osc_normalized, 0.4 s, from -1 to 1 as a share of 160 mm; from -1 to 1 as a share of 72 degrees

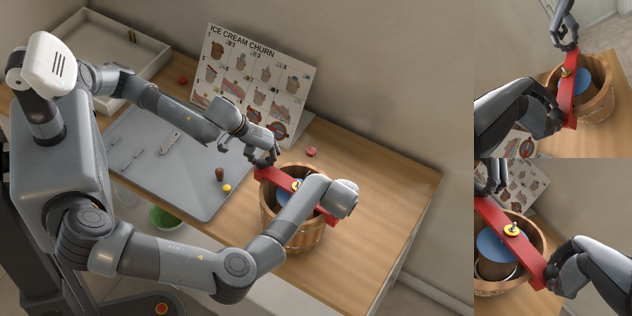R 692 -60 231, -1 1 -100, 59 81 1, 20, tips 10 28 122, 25 65 124, 6 64 123, -13 41 58. L 534 135 240, 1 1 -100, -97 24 -1, 22, tips 16 -29 123, 25 -67 125, 6 -67 124, -14 -43 56. Base. Camera 260 -834 1572, 13 59 -79, 97 -23 -2

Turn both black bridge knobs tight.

[0.004, 0.001, 0.000, -0.005, -0.002, -0.066, 0.90, 0.009, -0.056, 0.031, 0.000, 0.023, 0.009, 0.000, 0.028, 0.013, -0.001, 0.009, -0.003, 0.000, 0.000, 0.000, 0.000, 0.000, 0.000, 0.86, 0.000, 0.014, 0.009, 0.006, -0.007, 0.007, 0.000, 0.000, 0.000, 0.000, 0.000, 0.000, 0.000, 0.000, 0.000]
